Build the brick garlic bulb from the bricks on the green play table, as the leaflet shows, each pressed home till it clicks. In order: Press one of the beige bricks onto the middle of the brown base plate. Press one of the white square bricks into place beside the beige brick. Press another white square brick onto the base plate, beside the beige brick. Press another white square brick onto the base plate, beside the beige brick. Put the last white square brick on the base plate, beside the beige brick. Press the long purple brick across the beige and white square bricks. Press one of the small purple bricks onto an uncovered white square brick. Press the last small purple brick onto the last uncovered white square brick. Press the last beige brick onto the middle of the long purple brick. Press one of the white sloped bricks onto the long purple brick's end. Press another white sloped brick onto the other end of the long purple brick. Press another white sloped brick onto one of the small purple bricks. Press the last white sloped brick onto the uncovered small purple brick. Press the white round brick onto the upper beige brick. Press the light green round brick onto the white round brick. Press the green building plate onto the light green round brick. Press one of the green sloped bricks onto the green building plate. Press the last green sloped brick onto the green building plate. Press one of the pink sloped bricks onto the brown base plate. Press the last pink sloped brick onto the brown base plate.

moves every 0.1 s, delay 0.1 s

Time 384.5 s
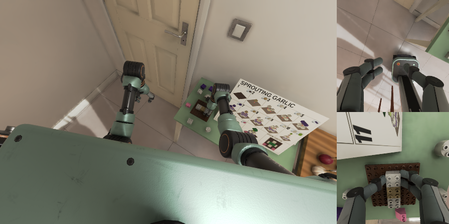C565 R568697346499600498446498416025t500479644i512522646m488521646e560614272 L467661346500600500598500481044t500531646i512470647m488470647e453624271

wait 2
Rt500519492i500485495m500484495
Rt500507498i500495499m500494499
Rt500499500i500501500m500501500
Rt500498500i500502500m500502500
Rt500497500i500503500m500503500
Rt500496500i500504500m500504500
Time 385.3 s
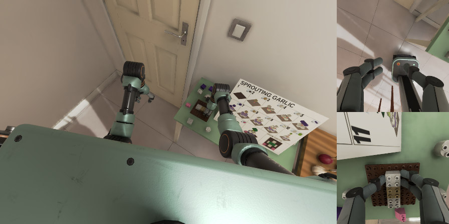C565 R568698346499600498446498416029t500477645i512523646m488523646e560614272 L467661346500600500598500481044t500531646i512470647m488470647e453624271

Rt500494500i500505500m500505500
Rt500493501
hold
Rt500498501m500502501
R500497499m500502500
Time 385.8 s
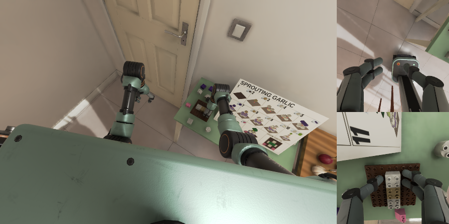C565 R568698346499600498446498416041t500470645i512528646m488527646e560614272 L467661346500600500598500481044t500531646i512470647m488470647e453624271

R500489495t500501500
R500479488m500501500
R499476477500500499500
R498477467500502499500
R498479458500509499500
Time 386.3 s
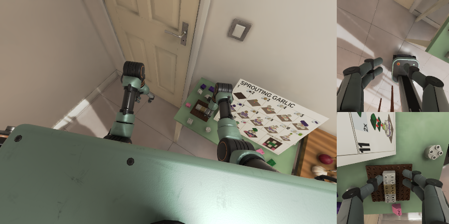C565 R568691341500600499446499416042t500470645i512529646m488529646e558618264 L467661346500600500598500481044t500531646i512470647m488470647e453624270

R499480454501516499500
R506479450501522499500
R514477451500525500500
R519477457500523501500
R522479464499519501500
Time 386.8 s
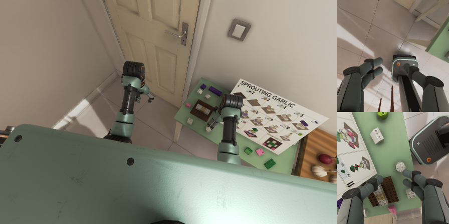C565 R570679318501600500424501436042t500470645i512529646m488529647e555626240 L467661346500600500598500481044t500531646i512470647m488470647e453624271

R521483473499512500500
R516487480499506500500
R509492488500503500500
hold
hold
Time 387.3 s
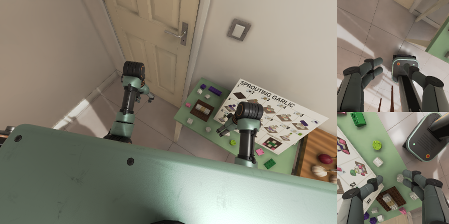C565 R579671305500600500412500453042t500470645i512529646m488529647e565627227 L467661346500600500598500481044t500531646i512470647m488470647e453624271

hold
hold
hold
R501500499
hold
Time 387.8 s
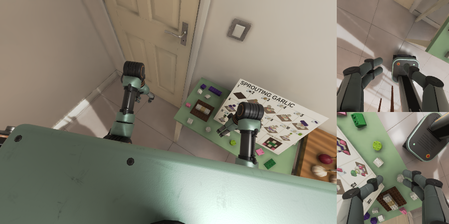C565 R579671305500600500412500453042t500470645i512529646m488529647e565627227 L467661346500600500598500481044t500531646i512470647m488470647e453624271

R500500499
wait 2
B501496504
B502484515
B505469529
R504500499500500501500 B508455542
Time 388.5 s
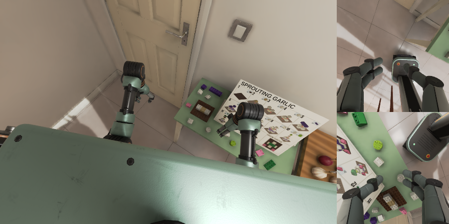C565 R580671304501600500412501453042t500470645i512529646m488529647e568627227 L468661346500600500598500481044t500531646i512470647m488470647e455624271

B510448549
B510447551
R500500500 B509452546
B507463536
B504479521
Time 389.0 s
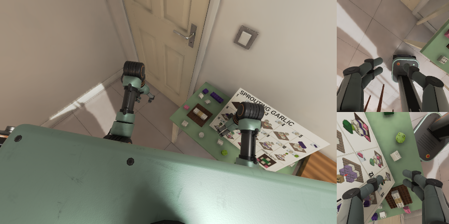C565 R578672305499600500412500453042t500470645i512529646m488529647e564627228 L466661347499600500598501481044t500531646i512470647m488470647e451624272

hold
hold
hold
hold
hold
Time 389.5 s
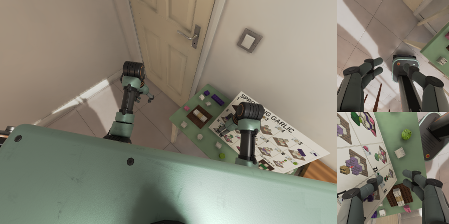C565 R580671305500600500412500453042t500470645i512529646m488529647e567627227 L467661346500600500598500481044t500531646i512470647m488470647e454624271

hold
hold
hold
hold
R506501489499503501500
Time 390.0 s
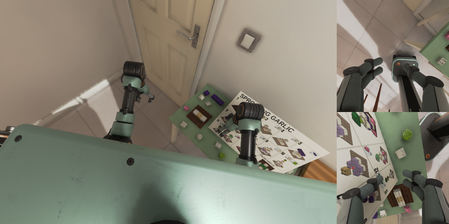C565 R579672305500600500412500453042t500470645i512529646m488529647e566627227 L467661346500600500598500481044t500531646i512470647m488470647e453624271

R513505478497505502500
R520508468495508503500
R524509463494509504500
R527509459494510505500
R528510456493511505500
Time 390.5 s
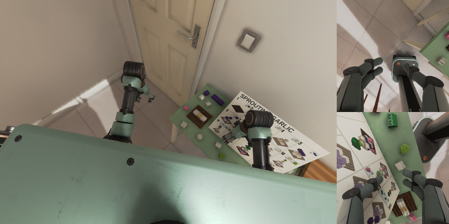C565 R587675293496600494408494462042t500470645i512529646m488529647e580624218 L467661346500600500598500481044t500531646i512470647m488470647e453624271

R529510456492512504500
R529511455492512504500
R529511455492511504500
R529510457492510503500
R531510457492509503500
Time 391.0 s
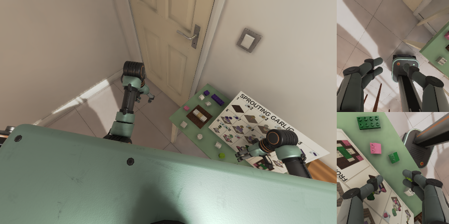C565 R602681269485597482403482484042t500470645i512529646m488529647e607607202 L467661347500600500598500481044t500531646i512470647m488470647e452624271

R532511457492509503500
R533510459493508503500
R534510460493507503500
R537509463495505503500
R540508468497502502500
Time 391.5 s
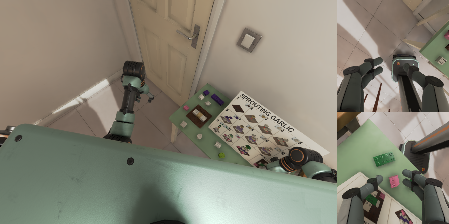C565 R620687246476593471403476503042t500470645i512529646m488529647e621590197 L467661347500600500598500481044t500531646i512470647m488470647e452624271

R545505475502498501500
R549503483507494501500
R551499496511489499500
R551497507515485497500
R547496517517482495500
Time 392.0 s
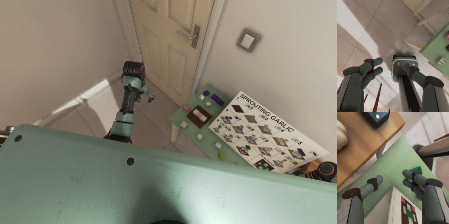C565 R645690236475594476404473495042t500470645i512529646m488529647e627582200 L467661347500600500598500481044t500531646i512470647m488470647e452624272

R544495523518481493500
R537495528517482491500
R529497529515485490500
R520502526511489491500
R512505519507492493500
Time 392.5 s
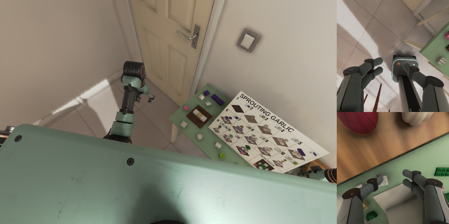C565 R667688249491600500409492460042t500470645i512529646m488529647e629581204 L467661347500600500598500481044t500531646i512470647m488470647e452624271

R505504510504496496500
hold
hold
hold
hold
